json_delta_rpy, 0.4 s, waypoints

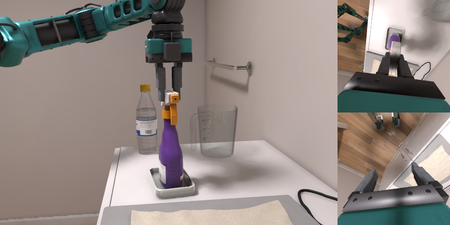R 345 38 289, 0 0 -100, 0 100 0, 94. L 316 510 218, 0 0 -100, 61 79 0, 24. Camera 740 -4 318, -63 75 -20, 77 64 -2

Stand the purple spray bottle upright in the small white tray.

{"right": {"position": {"x": -0.2, "y": -0.4, "z": 0.1}}, "left": {"position": {"x": -0.4, "y": -0.3, "z": -1.0}, "rotation": {"roll": 0.1, "pitch": -0.1, "yaw": 0.0}, "grip": 0.41}}
